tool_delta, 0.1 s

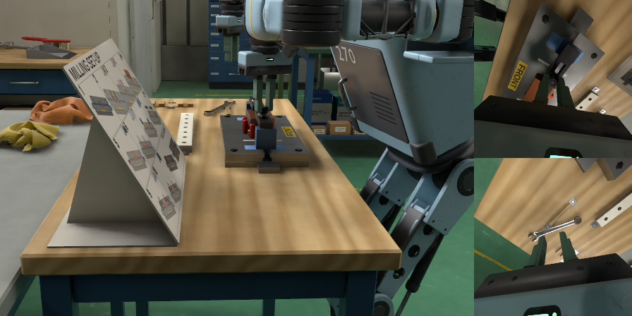R -13 210 1692, 0 100 -1, -48 -1 -88, 27. L 65 262 1242, 0 100 -1, -92 0 -38, 16. Base. Camera 375, 1 30 95, 100 -2 0

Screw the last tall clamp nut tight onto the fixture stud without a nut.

R500500500 L499501500500500500515
